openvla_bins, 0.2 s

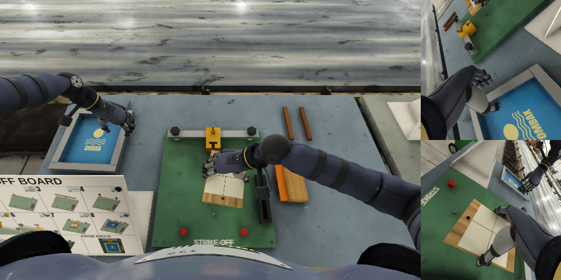R 47 121 655, 0 52 85, -98 -15 9, 96, tips 15 -19 119, 21 112 121, 4 111 123, -12 111 119, -28 104 102. L -338 -31 753, -23 48 85, -97 -15 -17, 50, tips 15 -15 124, 21 -79 125, 4 -79 125, -13 -80 122, -27 -82 109. Base. Head 2 60. Camera 704, 0 -50 -87

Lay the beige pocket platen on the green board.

107 149 129 129 116 106 255 128 128 128 128 128 128 128 128 128 128 128 128 128 128 128 128 128 128 128 128 128 132 128 128 128 128 128 128 128 128 128 128 128 128 128 128 128 128 128 128 128 128
